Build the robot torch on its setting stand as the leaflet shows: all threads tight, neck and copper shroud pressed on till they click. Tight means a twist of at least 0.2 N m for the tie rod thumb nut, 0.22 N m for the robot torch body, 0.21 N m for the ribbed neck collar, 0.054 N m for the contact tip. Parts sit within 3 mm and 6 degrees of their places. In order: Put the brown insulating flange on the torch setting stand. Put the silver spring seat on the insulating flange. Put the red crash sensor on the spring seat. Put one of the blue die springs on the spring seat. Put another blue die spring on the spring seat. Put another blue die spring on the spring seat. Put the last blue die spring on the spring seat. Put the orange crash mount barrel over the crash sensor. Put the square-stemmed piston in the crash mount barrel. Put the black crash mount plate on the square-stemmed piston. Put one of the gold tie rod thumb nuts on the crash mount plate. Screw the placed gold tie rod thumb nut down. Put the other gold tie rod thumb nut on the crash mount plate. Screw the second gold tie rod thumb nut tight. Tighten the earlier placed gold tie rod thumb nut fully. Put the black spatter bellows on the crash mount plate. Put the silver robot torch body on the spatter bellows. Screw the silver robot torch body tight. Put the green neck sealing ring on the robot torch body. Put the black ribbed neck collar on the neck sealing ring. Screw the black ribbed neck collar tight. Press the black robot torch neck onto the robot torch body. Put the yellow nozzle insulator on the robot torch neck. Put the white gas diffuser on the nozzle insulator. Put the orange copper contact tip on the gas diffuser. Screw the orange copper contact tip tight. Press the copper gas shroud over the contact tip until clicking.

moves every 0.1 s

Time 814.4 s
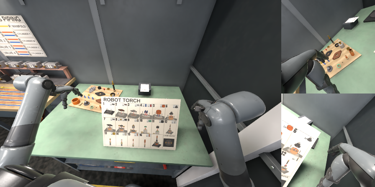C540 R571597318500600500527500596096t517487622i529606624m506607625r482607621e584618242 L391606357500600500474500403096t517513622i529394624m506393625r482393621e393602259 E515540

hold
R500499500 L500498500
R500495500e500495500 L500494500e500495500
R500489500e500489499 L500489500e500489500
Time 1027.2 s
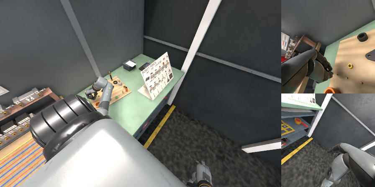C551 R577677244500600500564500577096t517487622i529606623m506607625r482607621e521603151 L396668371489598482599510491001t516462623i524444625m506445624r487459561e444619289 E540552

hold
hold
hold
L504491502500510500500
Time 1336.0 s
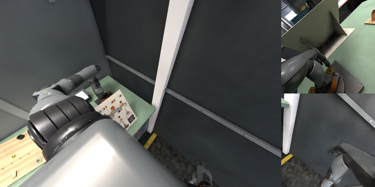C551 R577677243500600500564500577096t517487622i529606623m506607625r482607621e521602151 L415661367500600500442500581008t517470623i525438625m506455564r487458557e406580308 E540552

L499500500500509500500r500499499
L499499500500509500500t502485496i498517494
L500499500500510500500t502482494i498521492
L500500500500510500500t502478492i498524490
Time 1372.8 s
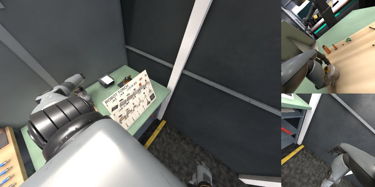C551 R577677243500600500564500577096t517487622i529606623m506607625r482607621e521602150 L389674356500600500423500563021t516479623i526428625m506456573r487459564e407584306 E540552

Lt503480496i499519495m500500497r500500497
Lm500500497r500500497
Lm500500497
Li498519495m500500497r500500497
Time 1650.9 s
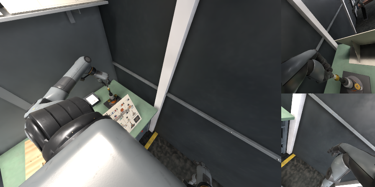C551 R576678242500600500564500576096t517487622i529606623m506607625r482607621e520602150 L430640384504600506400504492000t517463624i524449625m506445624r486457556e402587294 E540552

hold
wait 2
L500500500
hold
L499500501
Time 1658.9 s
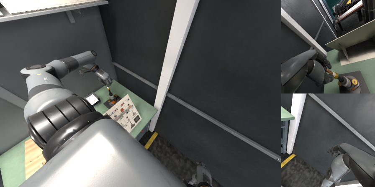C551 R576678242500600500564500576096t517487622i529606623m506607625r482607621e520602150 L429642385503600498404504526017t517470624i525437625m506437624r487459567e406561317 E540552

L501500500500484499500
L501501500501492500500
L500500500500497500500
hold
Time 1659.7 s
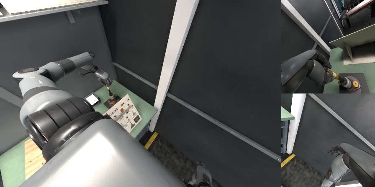C551 R576678242500600500564500576096t517487622i529606623m506607625r482607621e520602150 L430642385504600499401504515017t517470624i525437625m506437624r487459567e403562313 E540552

Le499528488
Le502531490
Le505531491
Le509532493
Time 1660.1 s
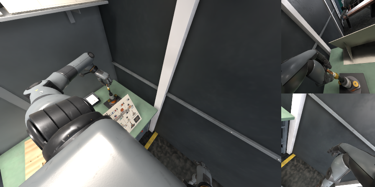C551 R576677242500600500564500576096t517487622i529606623m506607625r482607621e520602150 L430642385504600499401504515017t517470624i525437625m506437624r487459567e403574308 E540552

Le512531494
L501501500
hold
hold
hold
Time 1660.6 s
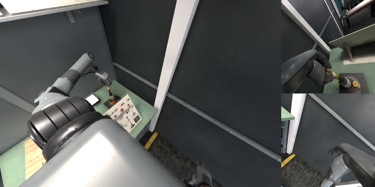C551 R576678242500600500564500576096t517487622i529606623m506607625r482607621e520602150 L430642386504600499401504515017t517470624i525437625m506437624r487459567e406583307 E540552

L500500499501487500500e494507485
L500500498501473500500
L500499497501463500500
L500499498501458500500
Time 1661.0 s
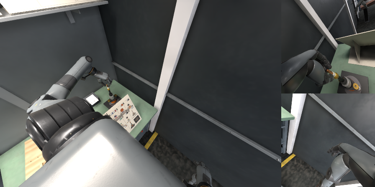C551 R576678242500600500564500576096t517487622i529606623m506607625r482607621e520602150 L430642385504600501402504480017t517470624i525437625m506437624r487459567e402586296 E540552

L500500499500456500500
L501500500500455500500
L502500501501455500500
L503500501501455500500
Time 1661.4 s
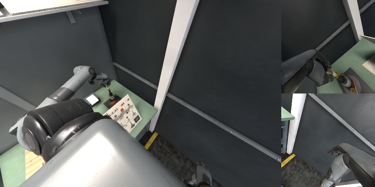C551 R576678242500600500564500576096t517487622i529606623m506607625r482607621e520602150 L430642385502600502436503423017t517470624i525437625m506437624r487459567e399589279 E540552

L503500501502455500500e516527476
L503500500502455500500
L503500501501455500500
L502500502500455500500
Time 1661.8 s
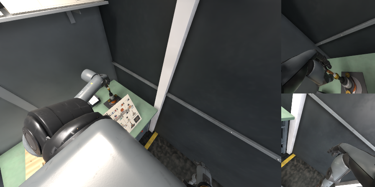C551 R576678242500600500564500576096t517487622i529606623m506607625r482607621e520602151 L430642386501600504499504400017t517470624i525437625m506436624r487459567e409603272 E540552

L502501502500455501500
L502502502500455501500
L501501502500455501500
L501500501500455501500
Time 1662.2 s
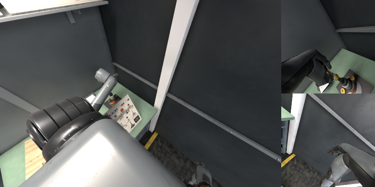C551 R576678242500600500564500576096t517487622i529606623m506607625r482607621e520602150 L430642386498600504562504422017t517470624i525437625m506436624r487459567e426614279 E540552

L501500501499455501500e538511535
L501501501499455501500
L500500501499457501500
L501500501499462501500
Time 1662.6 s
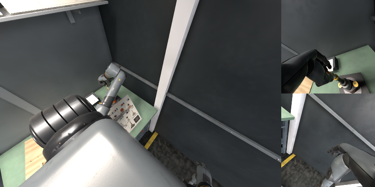C551 R576677242500600500564500576096t517487622i529606623m506607625r482607621e520602150 L430642386496600502597504477017t517470624i525437625m506436624r487459567e442617293 E540552

L501500500499470501500
L501500500499479501500
L500499500499489500500
L500499500e499498504
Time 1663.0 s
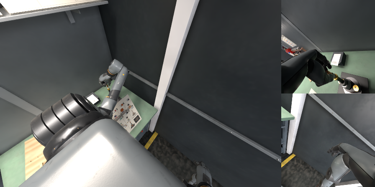C551 R576678242500600500564500576096t517487622i529606623m506607625r482607621e520602150 L430642387496600500599504510017t517470624i525437625m506437624r487459567e450616302 E540552

hold
hold
L501500499
L502500498
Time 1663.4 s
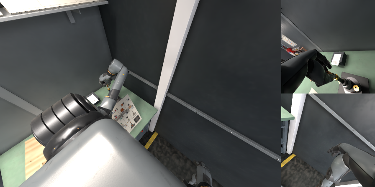C551 R576677242500600500564500576096t517487622i529606623m506607625r482607621e520602150 L430642386496600500599504511017t517470624i525437625m506437624r487459567e449615302 E540552

hold
hold
hold
Lt500495500i500505500m500505500
hold
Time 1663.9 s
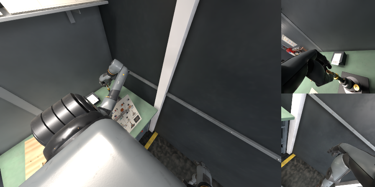C551 R576677242500600500564500576096t517487622i529606623m506607625r482607621e520602150 L430642386496600499599504510015t517469624i525438625m506438625r487459567e449616302 E540552

Lt500495500i499505500m500505500
Lt500496500i499506500m500505500
Lt500496500m500505500
Lt500499500i499506500m500505500
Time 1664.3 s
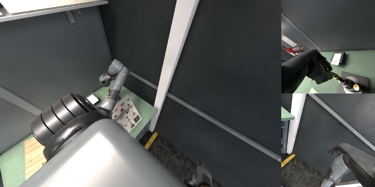C551 R576677242500600500564500576096t517487622i529606623m506607625r482607621e520602150 L430642386496600499599504510004t517464624i524444625m506444625r487459567e449616302 E540552

Lt500498499i500502499m500501499
Lt501493498i500504498m500501499r500500499
Lt501490497m500502498r500500497
Li500504498
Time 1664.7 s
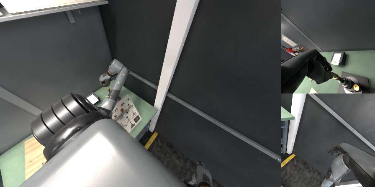C551 R576677242500600500564500576096t517487622i529606623m506607625r482607621e520602150 L430642386496600499599504510002t517463624i524445625m506445624r487459566e449616302 E540552

Lm500503499r500500497
Lt501494498r500500497
Li500504499r500500497
Lr500500497
